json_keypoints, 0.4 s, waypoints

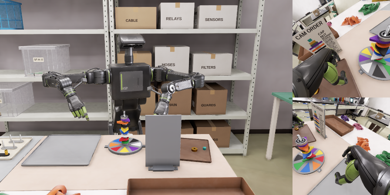R 453 -321 202, -6 37 -93, 98 17 0, 40, tips 15 9 115, 15 85 116, 6 44 74, -10 40 66, -21 39 60. L 516 44 147, -10 -22 -97, -90 43 -1, 24, tips 17 -20 106, 17 -73 107, 6 -44 74, -10 -40 66, -22 -39 59. Base. Camera 1701 -311 642, -93 24 -26, 25 97 0
{"right": {"points": [460.6, -365.3, 312.8, 423.7, -325.7, 201.5, 482.7, -315.4, 201.8], "thumb": [14.8, 9.3, 115.3], "index": [14.8, 84.5, 116.1], "middle": [6.2, 43.9, 74.1], "ring": [-10.0, 40.2, 65.6], "little": [-21.1, 38.8, 59.6]}, "left": {"points": [527.8, 70.8, 263.5, 496.1, 53.1, 147.0, 535.7, 34.5, 147.3], "thumb": [16.7, -19.7, 106.3], "index": [16.6, -73.3, 107.5], "middle": [6.3, -43.6, 73.9], "ring": [-10.0, -40.4, 65.6], "little": [-21.6, -39.0, 59.5]}, "base": [0.0, 0.0, 0.000]}

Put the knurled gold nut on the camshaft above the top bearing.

{"right": {"points": [460.6, -365.1, 312.6, 423.7, -325.6, 201.3, 482.6, -315.2, 201.6], "thumb": [14.8, 9.2, 115.3], "index": [14.4, 83.8, 116.7], "middle": [6.3, 43.9, 74.2], "ring": [-10.1, 40.4, 65.4], "little": [-20.7, 38.8, 59.6]}, "left": {"points": [582.1, 189.2, 203.6, 559.0, 194.0, 83.9, 594.1, 167.2, 84.1], "thumb": [16.9, -19.2, 106.4], "index": [16.7, -73.8, 107.6], "middle": [6.3, -43.6, 74.1], "ring": [-10.0, -40.5, 65.8], "little": [-21.4, -39.0, 59.7]}, "base": [0.0, -0.1, 0.000]}
